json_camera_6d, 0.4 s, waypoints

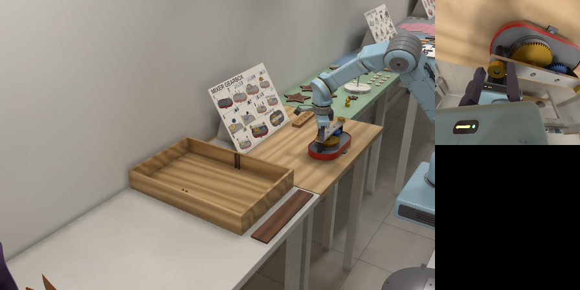R 400 -46 1698, 4 89 46, 9 -46 88, 40. Base. Camera 1702, -4 -89 -46
{"arm": {"position": [0.400, -0.046, 1.698], "rotation": [-0.995, -0.006, 0.101, 0.092, -0.463, 0.882], "gripper": 0.040}, "base": [0.000, 0.000, 0.000]}

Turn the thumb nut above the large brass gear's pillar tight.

{"arm": {"position": [0.386, -0.044, 1.694], "rotation": [-0.699, 0.355, -0.621, -0.714, -0.294, 0.635], "gripper": 0.040}, "base": [0.000, 0.000, 0.000]}
